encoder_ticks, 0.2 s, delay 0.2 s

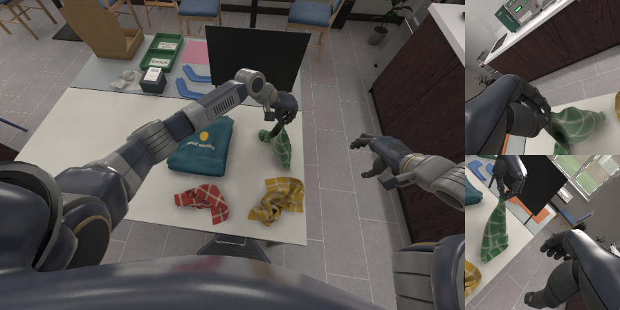R joints 95 99 -122 120 48 -13 38, 402 -328 1172, 17 4 -99, 95 26 17, 73, tips 15 3 124, 21 90 125, 4 90 125, -12 92 122, -27 91 109. L joints 2 54 -58 58 66 -53 -34, 562 -116 1112, 4 -13 -99, -34 93 -13, 0, tips 16 -43 122, 21 -56 125, 5 -51 123, -12 -50 122, -28 -51 110. Torso joints 838. Base. Head 8 62. Camera 98 7 1680, 46 7 -88, 14 -99 0
3131,3173,656,3411,2600,1899,2483,73,15,3,124,21,90,125,4,90,125,-12,92,122,-27,91,109,2076,2663,1391,2702,2804,1440,1663,0,16,-43,122,21,-56,125,5,-51,123,-12,-50,122,-28,-51,110,838,0,0,2048,2140,2752

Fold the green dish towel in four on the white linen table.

3131,3174,656,3411,2600,1900,2483,73,15,2,124,21,90,125,4,90,125,-12,92,122,-28,92,108,2139,2647,1399,2833,2740,1428,1767,0,17,-54,118,20,-47,122,5,-50,123,-12,-50,122,-28,-51,110,838,0,0,2048,2140,2752
